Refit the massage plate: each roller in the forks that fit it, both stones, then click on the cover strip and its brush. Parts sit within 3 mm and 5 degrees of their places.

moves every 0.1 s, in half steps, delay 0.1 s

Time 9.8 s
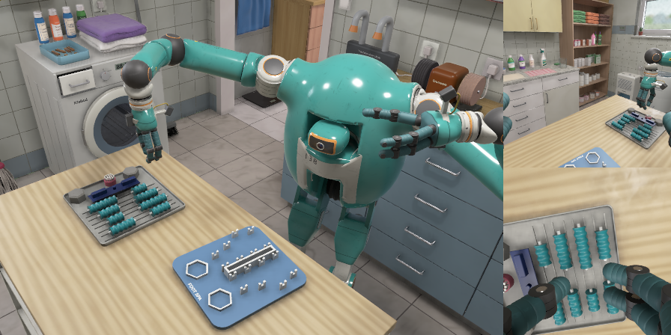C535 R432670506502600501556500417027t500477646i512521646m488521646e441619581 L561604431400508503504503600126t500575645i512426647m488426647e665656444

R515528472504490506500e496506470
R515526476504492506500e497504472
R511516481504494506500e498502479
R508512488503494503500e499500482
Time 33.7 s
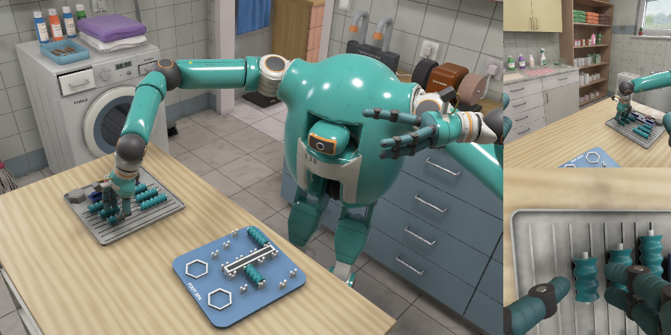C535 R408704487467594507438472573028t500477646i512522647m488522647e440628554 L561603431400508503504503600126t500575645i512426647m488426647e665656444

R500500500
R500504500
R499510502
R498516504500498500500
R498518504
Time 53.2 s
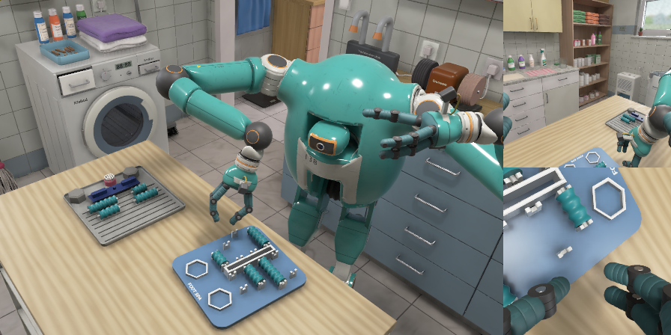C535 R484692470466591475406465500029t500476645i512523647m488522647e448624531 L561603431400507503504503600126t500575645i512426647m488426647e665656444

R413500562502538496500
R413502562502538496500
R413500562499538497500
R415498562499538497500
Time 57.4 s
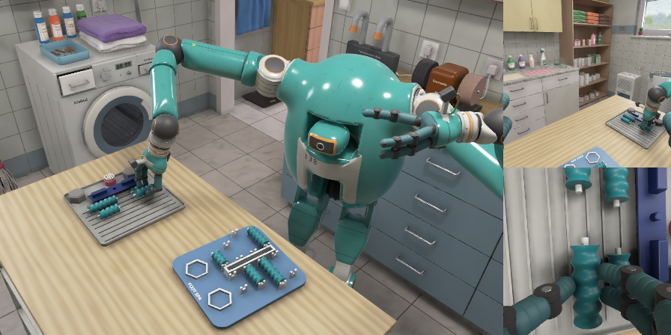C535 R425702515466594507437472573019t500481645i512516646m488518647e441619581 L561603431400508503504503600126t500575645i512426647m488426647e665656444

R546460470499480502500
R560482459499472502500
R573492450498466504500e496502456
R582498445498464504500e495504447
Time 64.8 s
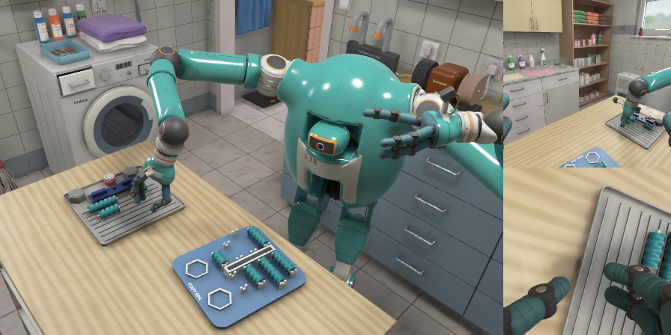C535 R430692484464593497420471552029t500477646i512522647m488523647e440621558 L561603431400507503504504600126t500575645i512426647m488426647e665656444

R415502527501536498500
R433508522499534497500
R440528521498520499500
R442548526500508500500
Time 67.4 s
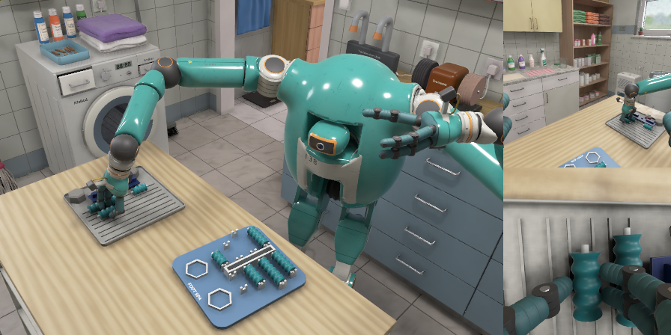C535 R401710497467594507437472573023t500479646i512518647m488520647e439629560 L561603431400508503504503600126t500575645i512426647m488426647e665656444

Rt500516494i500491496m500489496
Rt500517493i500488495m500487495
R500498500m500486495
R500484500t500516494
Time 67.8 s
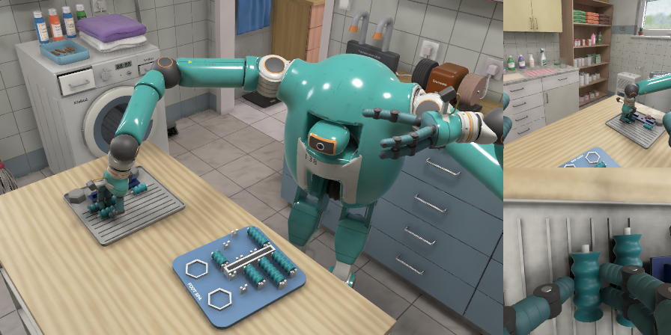C535 R401710497467594507437472573020t500481645i512518646m488519646e439629560 L561603431400508503504503600126t500575645i512426647m488426647e665656444

R501464498i500488496
R509440495e503466508
R519428493500498500500
R532438488499490502500
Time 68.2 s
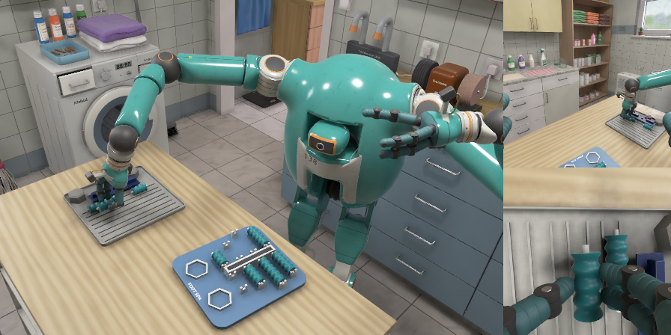C535 R402700496466594506437473573020t500481645i512518646m488519646e439626561 L561603431400508503504504600126t500575645i512426647m488426647e665656444

R545462483499482502500
R555478476499472502500
R563490473498464504500
R570496470498464505500
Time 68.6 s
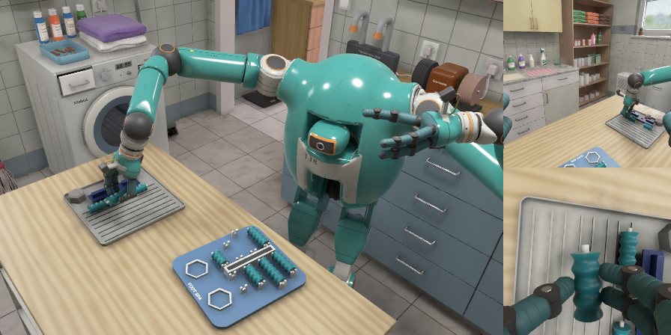C535 R412693491464593500427472562020t500481645i512518646m488519646e440621564 L561604431400508503504503600126t500575645i512426647m488426647e665656444

R578500467498464504500
R582502465498462504500
R582500465497462503500
R582500465497462503500
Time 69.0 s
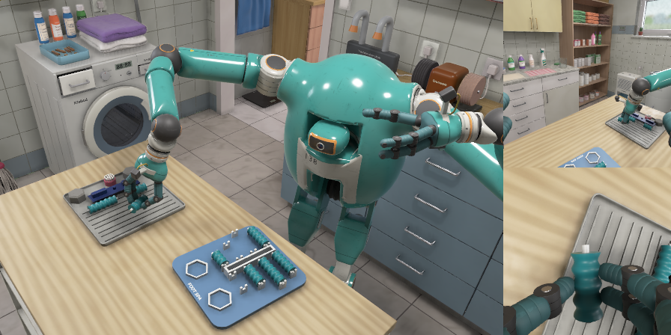C535 R429693484463592488413470539020t500481645i512518646m488519646e440621563 L561603431400508503504503600126t500575645i512426647m488426647e665656444

R584500465498462504500e503498475
R584500465498464504500e503498469
R582500465497462503500e506500468
R582502465497462503500e505508465
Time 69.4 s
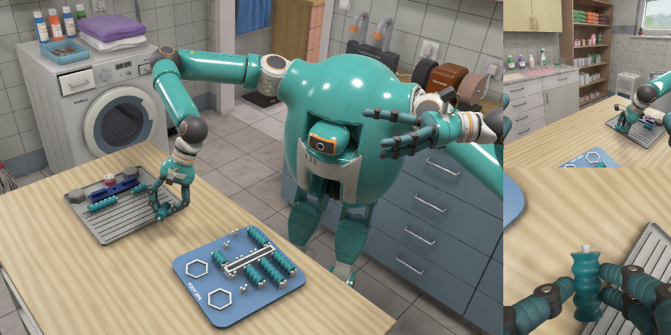C535 R450693475466591474406468511020t500481645i512518646m488519646e441621556 L561604431400508503504503600126t500575645i512426647m488426647e665656444

R582500465497462503500e507508461
R584504465498462504500e509510456
R581496462496464505500e512504455
R582500465498464504500
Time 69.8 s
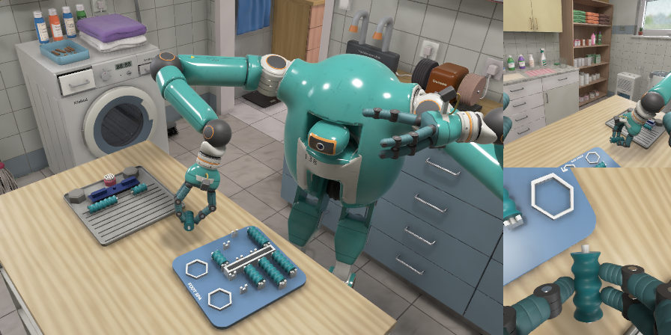C535 R468692466472589463408465485020t500481645i512518646m488519646e442622547 L561603431400507503504504600126t500575645i512426647m488426647e665656444

R581504466498462504500
R580498464497462503500
R577502465498464504500
R563510472498470504500
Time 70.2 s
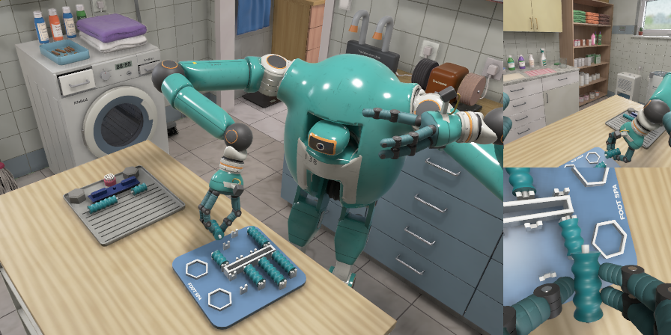C535 R484693459480588456415462463020t500481645i512518646m488519646e445624539 L561603431400508503504503600126t500575645i512426647m488426647e665656444

R547520479497476501500
R526532490
R511534494500496500500
R503522497
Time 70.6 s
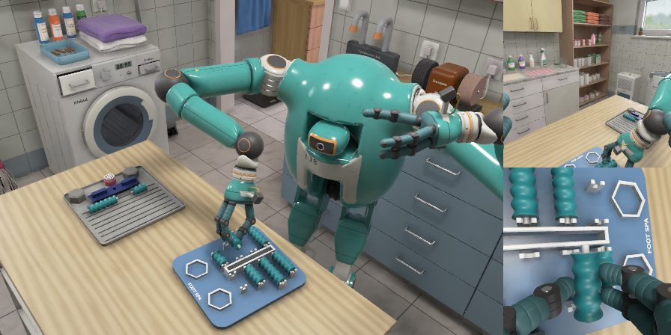C535 R493698455485587453421461452020t500481645i512518646m488519646e447628532 L561603431400508503504503600126t500575645i512426647m488426647e665656444

hold
hold
R499500502
R499502502
R499508502499500502500
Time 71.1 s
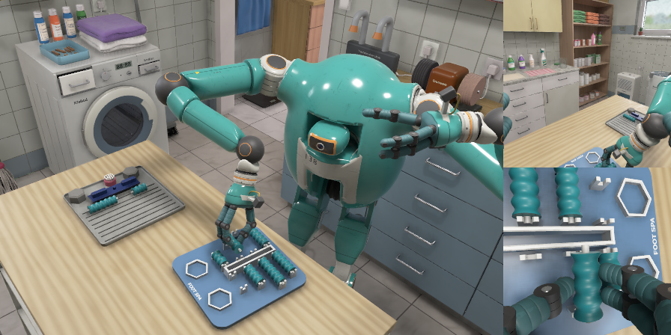C535 R493699455485587453422461452020t500481645i512518646m488519646e448630531 L561603431400508503504503600126t500575645i512426647m488426647e665656444

R498512504
R498512505
R498510505
R499512502503498503500
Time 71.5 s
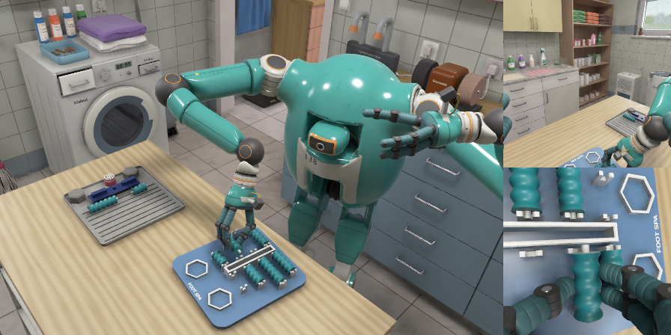C535 R493701456485587453422460452020t500481645i512518646m488519646e448631531 L561603431400508503504503600126t500575645i512426647m488426647e665656444

R500514500506498505500
R501514498506500505500
R501512498506502505500
R503514499508500506500
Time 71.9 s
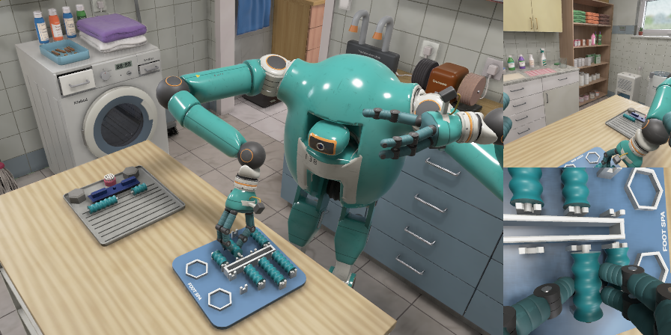C535 R493705456482588456424459450020t500481645i512518646m488519646e449632528 L561603431400508503504503600126t500575645i512426647m488426647e665656444

R502514496508500506500e514496480
R501510498505500502500
R501500498
hold
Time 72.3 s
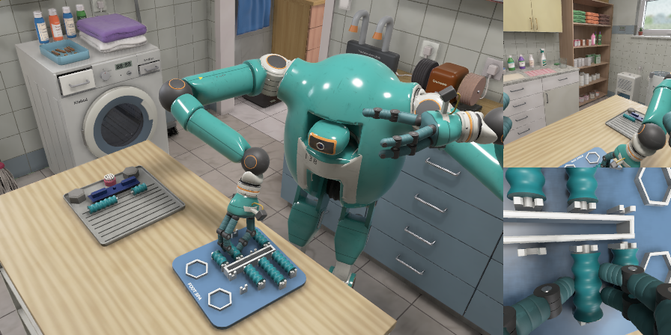C535 R493707455479589460425459448020t500481645i512518646m488519646e451632525 L561603431400507503504504600126t500575645i512426647m488426647e665656444

hold
Rt500511496i500491497m500489496
Rt500504499i500497499m500496499
Rt500499500i500501500m500501500
Rt500498500i500502500m500502500
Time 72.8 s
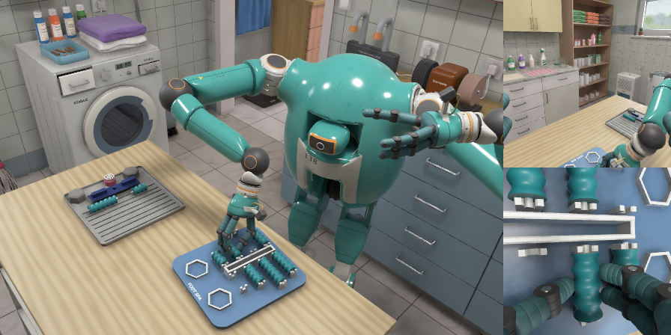C535 R493707455480589460425460448020t500481645i512518646m488519647e451632525 L561603431400508503504503600126t500575645i512426647m488426647e665656444

Rt500497500i500503500m500503500
hold
Rm500502500
Ri500502500
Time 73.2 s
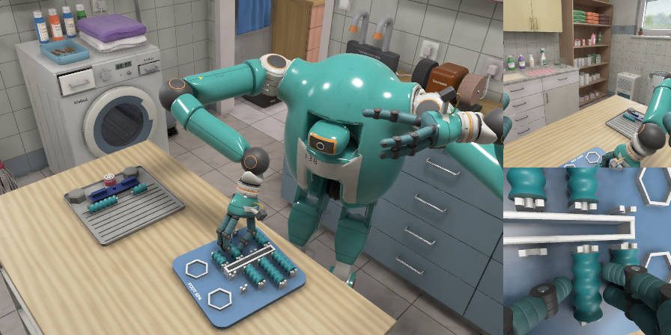C535 R493707455480589460425460448026t500478646i512520646m488521647e451632525 L561603431400508503504503600126t500575645i512426647m488426647e665656444

R502498501
R506482505
R509462513t500499500
R501440531
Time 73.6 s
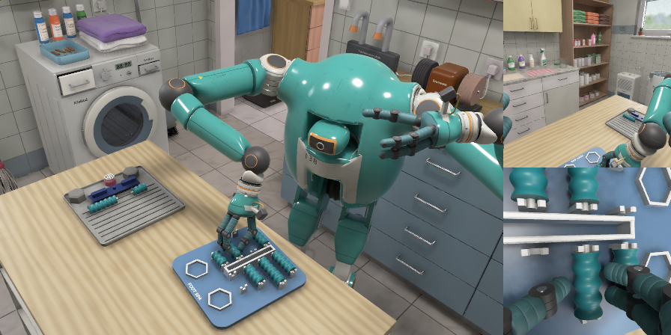C535 R494705456480589460425460448028t500477646i512522647m488523647e451631525 L561603431400508503504503600126t500575645i512426647m488426647e665656444

R490432546500502500500
R479452541500516500500
R473480531501530498500
R458496534501538498500
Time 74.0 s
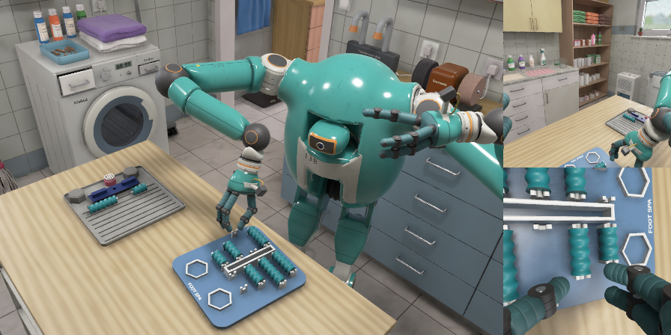C535 R491693465477589462421460454029t500476646i512522647m488523647e448623533 L561603432400508503504504600126t500575645i512426647m488426647e665656444

R443498542501540498500
R435500552501540498500
R431500555498538499500e482488555
R430500554498538499500
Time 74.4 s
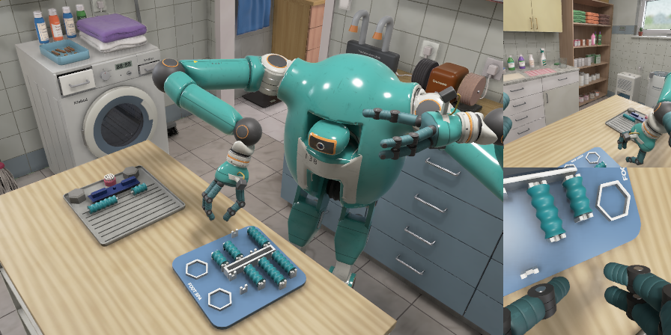C535 R481692473469590469411461476029t500476646i512522647m488523647e445623540 L561603431400508503504503600126t500575645i512426647m488426647e665656444

R430500552501538498500
R430500552501540498500
R430500552501540498500
R430500552501538498500
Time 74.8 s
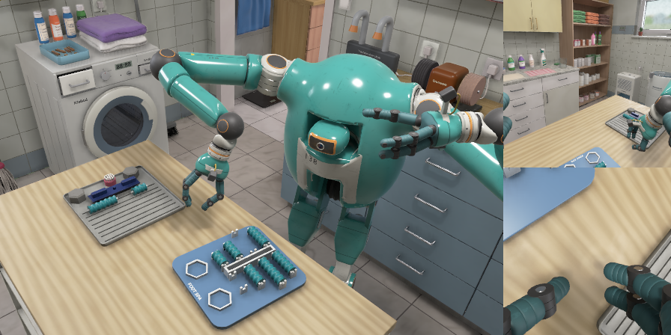C535 R463692486462590480408463507029t500476646i512522647m488523647e441620556 L561603431400508503504503600126t500575645i512426647m488426647e665656444

R430500554501538498500
R432500553499538497500
R430500552498538499500
R430500552500538500500
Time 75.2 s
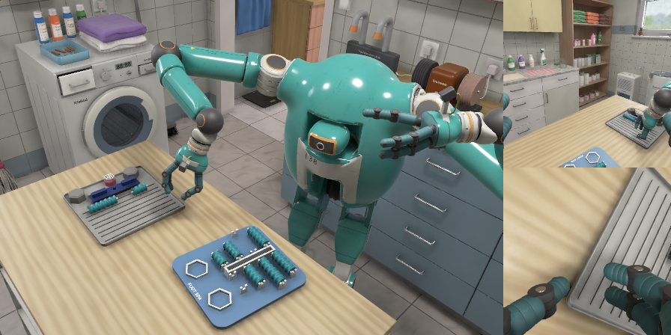C535 R450692497460591490412464530029t500476646i512522647m488523647e440619566 L561603431400508503504503600126t500575645i512426647m488426647e665656444

R430500552501538498500
R430500552501540498500e505486542
R433500551501540498500e506486536
R447502540499538497500
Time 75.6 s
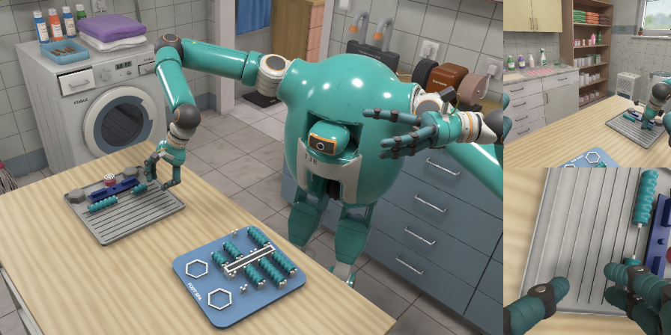C535 R435692509460591502424465554029t500476646i512522647m488523647e441617577 L561603431400508503504503600126t500575645i512426647m488426647e665656444

R460508530498536499500
R458528534500522500500
R451548539502508501500
R461550533
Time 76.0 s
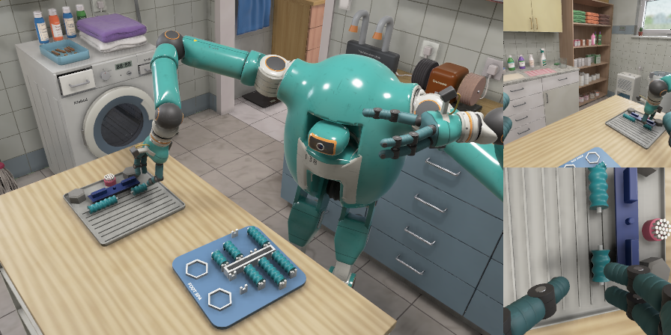C535 R424695517462592511439466571029t500476646i512522647m488523647e442616581 L561603431400508503504503600126t500575645i512426647m488426647e665656444

R480540520500500500500
R495522506
R499508502
hold
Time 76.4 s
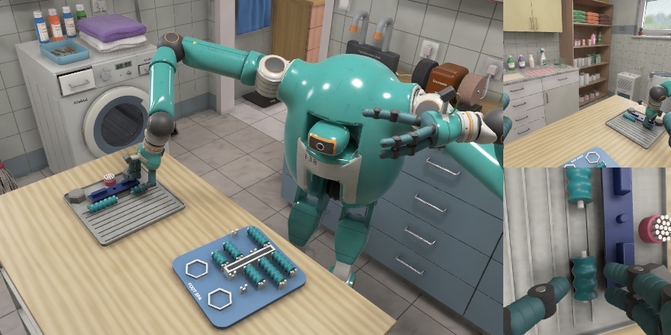C535 R419704522462592512439466572029t500476646i512522647m488523647e442618583 L561603431400508503504503600126t500575645i512426647m488426647e665656444

hold
R500506500
R499514502500498500500
R498518504
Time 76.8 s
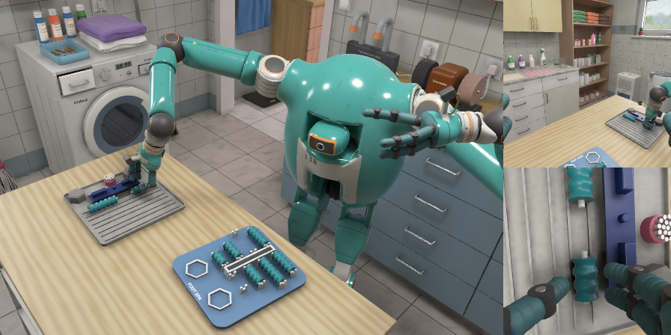C535 R419705523462592512439466572029t500476646i512522647m488523647e442618583 L561603431400508503504503600126t500575645i512426647m488426647e665656444

R496518505
R496518505
R496518505
hold
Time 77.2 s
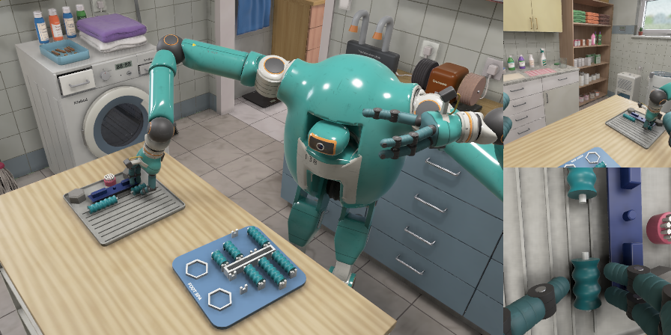C535 R418709524462592512439466571029t500476646i512522647m488523647e441620583 L561603431400508503504503600126t500575645i512426647m488426647e665656444

R500504500
hold
R500500500
Rt500504500i500496500m500496500
Rt500505500i500495500m500495500
Rt500505500m500495500
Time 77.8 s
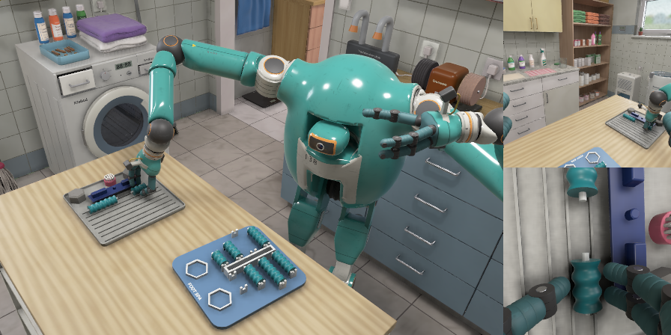C535 R418710524462592512439466571026t500478646i512521647m488521647e441620583 L561603431400508503504503600126t500575645i512426647m488426647e665656444

Rt500502500i500495500m500495500
Ri500499500m500499500
Rt500507497i500496498m500495498
Rt500513495i500492497m500490496
Rt500517493i500488495m500487495
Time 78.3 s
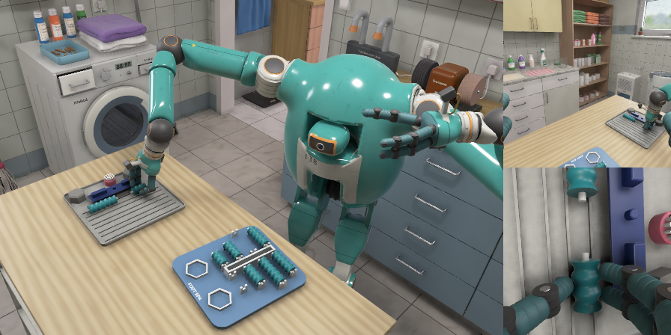C535 R418710524462592512439466571022t500480646i512518647m488519647e441620583 L561603431400508503504503600126t500575645i512426647m488426647e665656444

R500498500
R500484500m500487495
R503466499
R507444494
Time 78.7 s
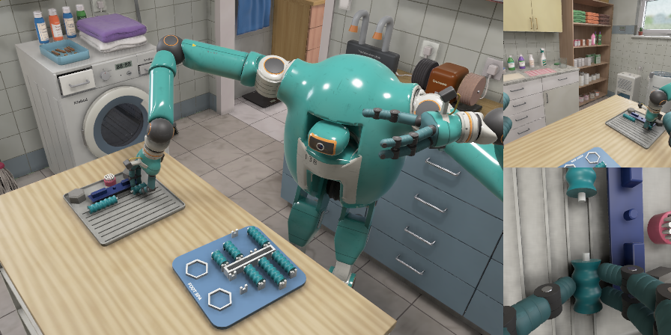C535 R418708524462592512439466571019t500482645i512517646m488518647e441620583 L561603431400508503504503600126t500575645i512426647m488426647e665656444

R512430488
R522438475499492497500
R533458462498484495500
R539478452497476492500
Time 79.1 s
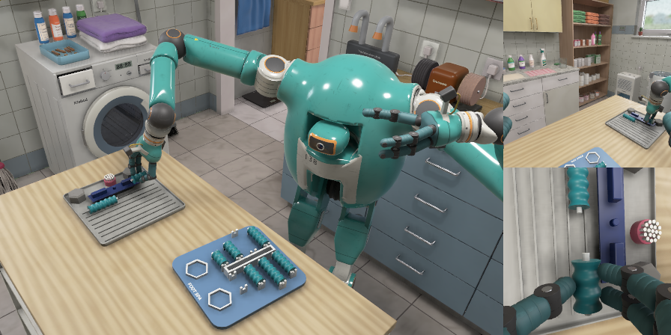C535 R421694520463592509435467569019t500482645i512517646m488518646e442616584 L561603431400508503504503600126t500575645i512426647m488426647e665656444

R547490444496468489500e495496476
R556498435496466489500e494498464
R561500429496466489500
R564502426496464489500
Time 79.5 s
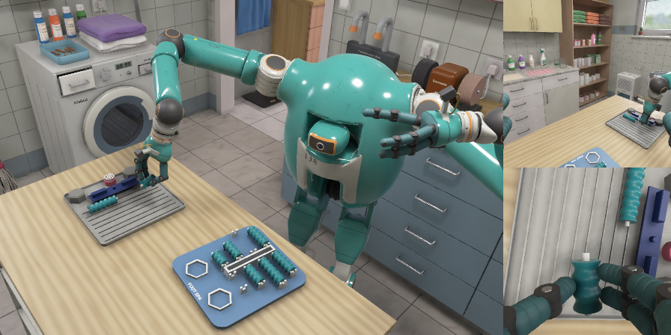C535 R431692508468595500421473555019t500482645i512517646m488518646e442615580 L561603431400507503504504600126t500575645i512426647m488426647e665656444

R563498423493464490500
R562498425494466489500
R563500423494466489500
R563500423494466489500
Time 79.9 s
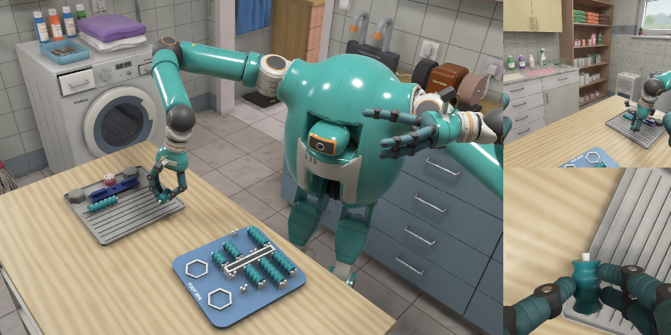C535 R445692492477597489407481533019t500482645i512517646m488518646e440618568 L561603431400508503504503600126t500575645i512426647m488426647e665656444

R564500426496466489500
R562498425494464489500e508508438
R562500425494464489500
R562500425494466489500
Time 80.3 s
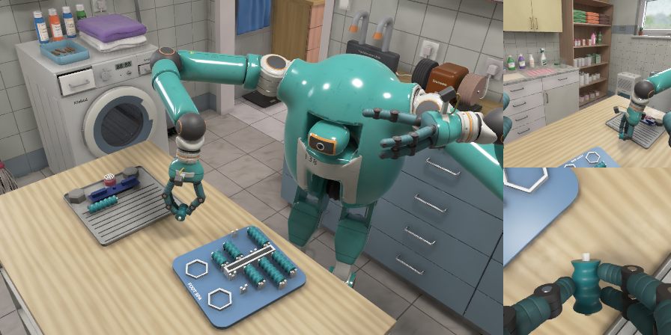C535 R459692474489598481401490508019t500482645i512517646m488518646e441621555 L561603431400508503504503600126t500575645i512426647m488426647e665656444

R563502423496466489500
R563500423494466489500
R565498424494466489500
R562500425493466490500
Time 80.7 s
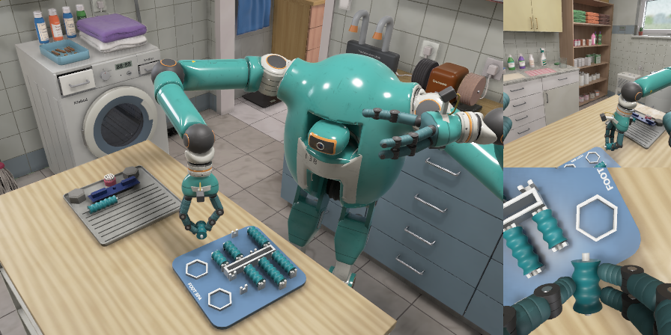C535 R475692455504597476402499479019t500482645i512517646m488518646e446626536 L561604431400508503504503600126t500575645i512426647m488426647e665656444

R563500423493464490500
R563500423494464489500e538516430
R562500427496466489500
R551508440495472491500
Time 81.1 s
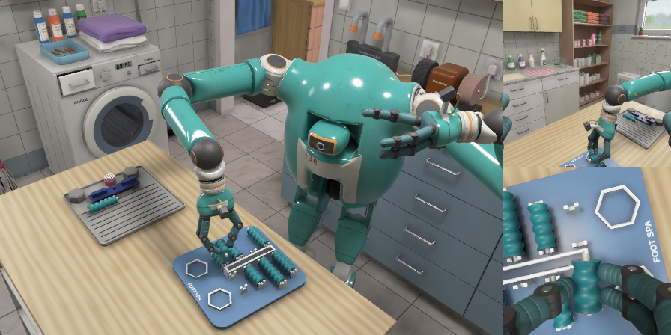C535 R487692440517595475410505457019t500482645i512517646m488518646e451629525 L561603431400508503504503600126t500575645i512426647m488426647e665656444

R537516457496480494500
R518528475497488497500
R508532488
R502522496
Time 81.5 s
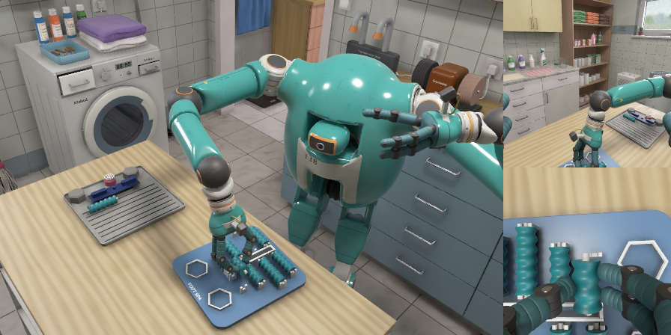C535 R495697430525594476419507442019t500482645i512517646m488518646e459635515 L561603431400508503504503600126t500575645i512426647m488426647e665656444

hold
hold
R499500502
R499502502
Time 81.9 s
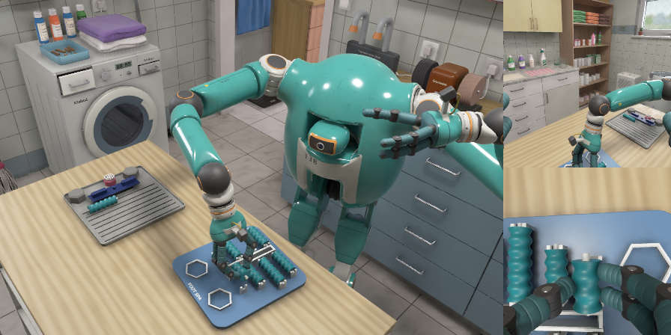C535 R496698430525594476419507443019t500482645i512517646m488518646e459636515 L561603431400508503504503600126t500575645i512426647m488426647e665656444

R495510498498500499500
R491516496496500500500
R493514501
R496510505
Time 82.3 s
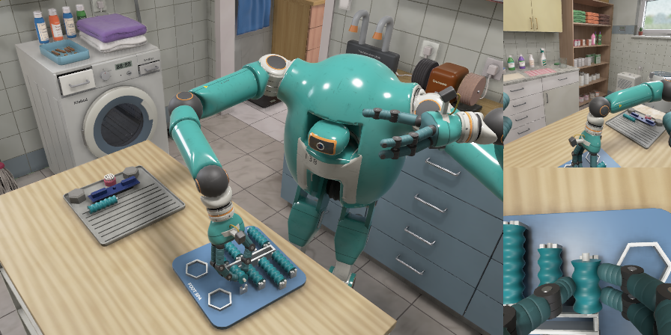C535 R495701429525593474418506442019t500482645i512517646m488518646e458637515 L561603431400508503504503600126t500575645i512426647m488426647e665656444

R499510502504500502500
R501514498507500503500
R502514496510500507500
R502514496509500509500
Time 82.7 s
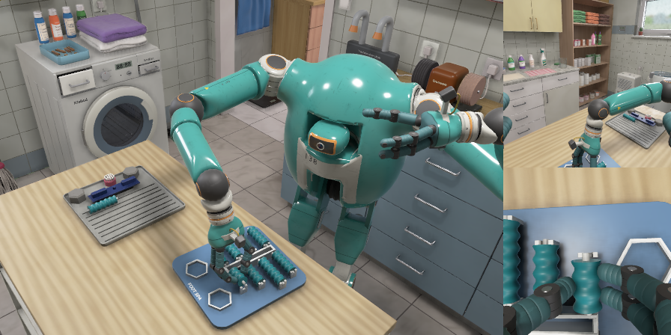C535 R494703430524594477418507443019t500482645i512517646m488518646e459638515 L561603431400508503504503600126t500575645i512426647m488426647e665656444

R502514496511500509500
R502514496510500507500
R502508496507500503500
hold
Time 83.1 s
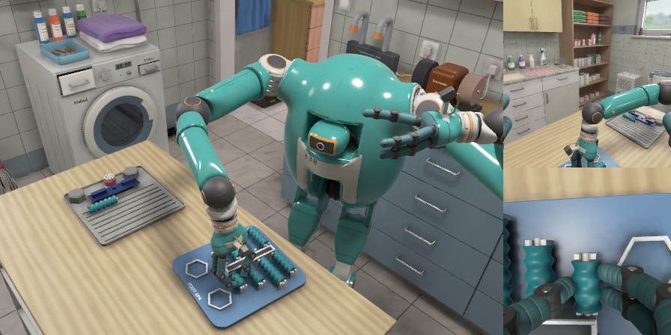C535 R495706429519597485418507443019t500482645i512517646m488518646e464638510 L561603431400508503504503600126t500575645i512426647m488426647e665656444

hold
hold
Rt500508498i500495499m500493498
Rt500499500i500499500m500499500
Rt500499500i500502500m500502500
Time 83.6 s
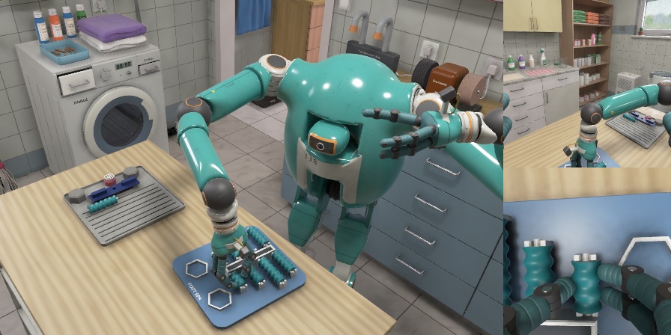C535 R495706429518597485418507443019t500481645i512517646m488518647e465638509 L561603431400508503504503600126t500575645i512426647m488426647e665656444

Rt500498500i500503500m500503500
Rt500498500m500503500
Ri500502500
hold
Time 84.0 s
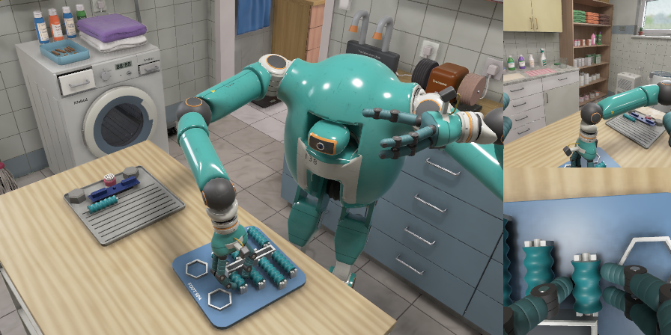C535 R495706429518597485418507443025t500478645i512520646m488522647e465638509 L561603431400508503504503600126t500575645i512426647m488426647e665656444

Ri500502500
R500490500t500499500
R497472501
R485450509t500499500i500501500m500501500
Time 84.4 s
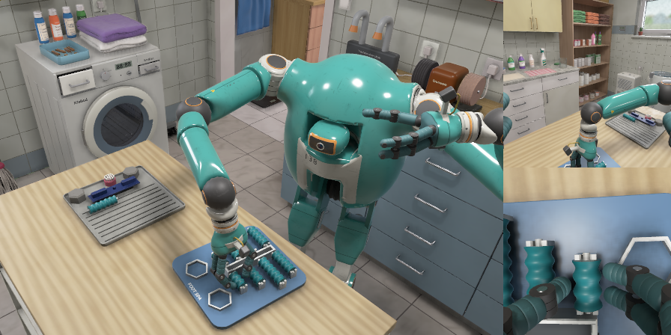C535 R495705429518597485418507443027t500477645i512522646m488522647e464638509 L561603431400508503504503600126t500575645i512426647m488426647e665656444

R467436520
R457442527501508503500
R461468528504522506500
R457488533507532508500
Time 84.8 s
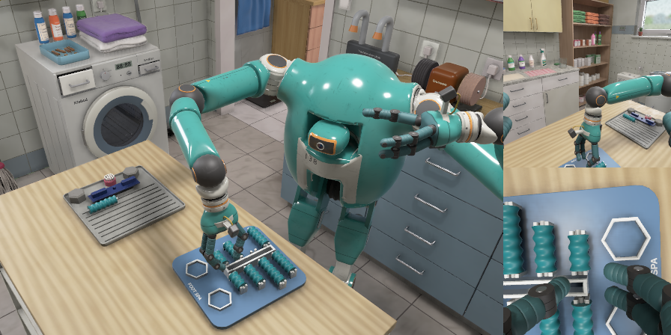C535 R488693433516597485415506447029t500477646i512522646m488523647e460631514 L561603431400508503504503600126t500575645i512426647m488426647e665656444

R439496543507534508500
R425500554507536508500
R421502559507536508500
R421500559507534508500
